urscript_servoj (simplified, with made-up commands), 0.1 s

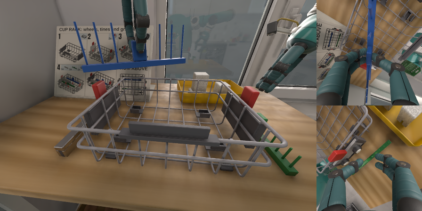R joints 34 98 -31 110 112 -66 84, 390 -373 121, 9 35 -93, 46 -85 -27, 27, tips 0 -23 145, 12 21 146, -12 21 147. L joints 115 25 -84 72 -73 85 -106, 482 -66 214, 2 -1 -100, -100 -8 -2, 5, tips 0 11 144, 12 -11 146, -12 -11 147. Torso joints 474. Base. Head -16 31. Camera 194 -25 230, 82 -24 -51, -28 -96 0
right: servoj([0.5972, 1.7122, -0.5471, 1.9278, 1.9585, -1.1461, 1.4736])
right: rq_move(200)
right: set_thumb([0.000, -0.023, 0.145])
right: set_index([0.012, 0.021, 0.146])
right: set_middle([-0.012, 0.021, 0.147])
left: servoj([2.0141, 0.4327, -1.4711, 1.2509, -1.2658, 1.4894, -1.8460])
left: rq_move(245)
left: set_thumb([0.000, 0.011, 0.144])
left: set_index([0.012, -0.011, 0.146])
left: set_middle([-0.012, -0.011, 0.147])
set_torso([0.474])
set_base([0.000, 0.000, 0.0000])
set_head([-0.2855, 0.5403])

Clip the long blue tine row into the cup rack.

right: servoj([0.5950, 1.7332, -0.5839, 1.9970, 1.9107, -1.0940, 1.8421])
right: rq_move(201)
right: set_middle([-0.012, 0.021, 0.146])
left: servoj([1.9913, 0.2887, -1.4691, 1.1509, -1.3055, 1.4577, -2.0107])
left: rq_move(255)
left: set_thumb([0.000, -0.021, 0.123])
left: set_index([0.012, 0.017, 0.130])
left: set_middle([-0.012, 0.017, 0.131])
set_base([0.000, 0.000, 0.0002])
